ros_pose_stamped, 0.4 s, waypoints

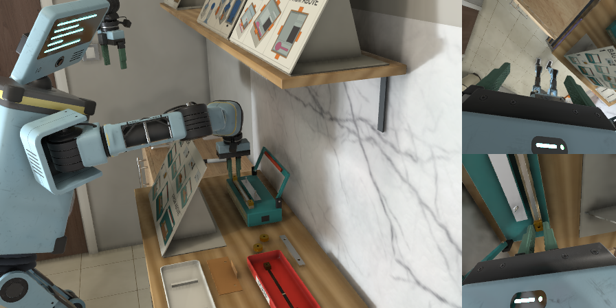R 624 -240 83, 0 0 -100, -89 46 0, 18. L 451 192 455, 0 0 -100, 0 -100 0, 110. Base. Camera -401 -1426 799, 60 70 -38, 74 -67 -5
right_pose: {position: {x: 0.6241, y: -0.2402, z: 0.0833}, orientation: {x: -0.519, y: 0.855, z: 0.002, w: 0.001}}
right_gripper: {position: 0.0176}
left_pose: {position: {x: 0.4509, y: 0.1925, z: 0.4555}, orientation: {x: 1.000, y: 0.000, z: 0.000, w: 0.000}}
left_gripper: {position: 0.1100}
base: {forward: 0.0000, left: 0.0000, turn_left: 0.000}

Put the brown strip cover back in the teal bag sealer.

right_pose: {position: {x: 0.6240, y: -0.2403, z: 0.0853}, orientation: {x: -0.519, y: 0.855, z: 0.002, w: 0.000}}
right_gripper: {position: 0.0285}
left_pose: {position: {x: 0.4509, y: 0.1924, z: 0.4554}, orientation: {x: 1.000, y: 0.000, z: 0.000, w: 0.000}}
base: {forward: -0.0001, left: 0.0000, turn_left: 0.000}
